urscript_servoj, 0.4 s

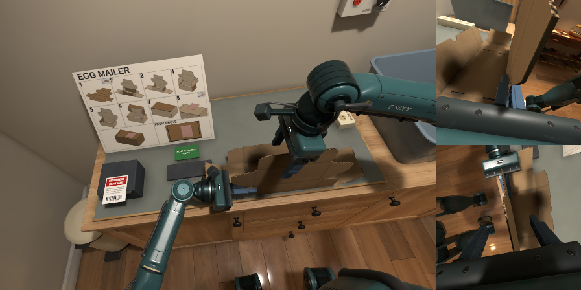R joints 94 14 -75 98 -82 94 -5, 398 41 261, -1 20 -98, 100 1 -1, 76. L joints 12 38 -23 99 111 -68 102, 400 101 70, 1 -97 -26, -100 -1 1, 3. Torso joints 361. Base. Camera 163 174 718, 53 2 -85, -10 -99 -8
servoj([1.6342, 0.2459, -1.3008, 1.7034, -1.4394, 1.6427, -0.0951]) # right
rq_move(78) # right
servoj([0.2048, 0.6549, -0.3990, 1.7351, 1.9336, -1.1885, 1.7792]) # left
rq_move(249) # left
set_torso([0.361])
set_base([0.000, 0.000, 0.0000])

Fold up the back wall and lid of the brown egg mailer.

servoj([1.6016, 0.2666, -1.3309, 1.7697, -1.4951, 1.6018, -0.0626]) # right
rq_move(94) # right
servoj([0.2042, 0.6553, -0.3992, 1.7340, 1.9318, -1.1861, 1.7835]) # left
rq_move(247) # left
